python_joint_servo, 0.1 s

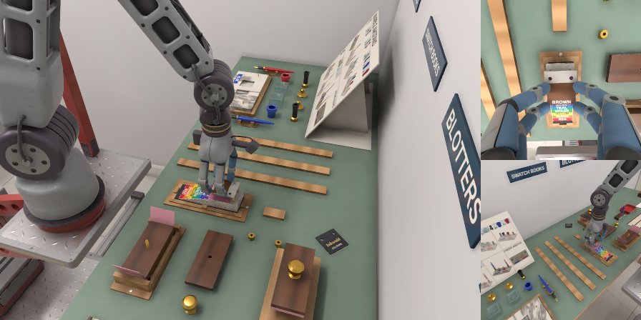R joints -21 12 137 0 31 112, 625 130 920, 1 0 -100, 0 -100 0, 34, tips 18 -23 146, 18 27 147, -18 27 146, -18 -26 147. Torso joints 384. Base. Camera 845 -433 1498, -22 73 -65, 96 29 0
arm.servo_j([-0.373, 0.203, 2.389, -0.005, 0.542, 1.951])
arm.gripper.move(0.034)
arm.move_thumb(0.018, -0.023, 0.146)
arm.move_index(0.018, 0.027, 0.147)
arm.move_middle(-0.018, 0.027, 0.146)
arm.move_ring(-0.018, -0.026, 0.147)
torso.move(0.384)
base.move(0.000, 0.000, 0.000)

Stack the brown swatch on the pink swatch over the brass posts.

arm.servo_j([-0.366, 0.215, 2.374, 0.004, 0.548, 1.936])
arm.gripper.move(0.020)
arm.move_thumb(0.018, -0.014, 0.143)
arm.move_index(0.018, 0.012, 0.143)
arm.move_middle(-0.018, 0.014, 0.142)
arm.move_ring(-0.018, -0.010, 0.142)
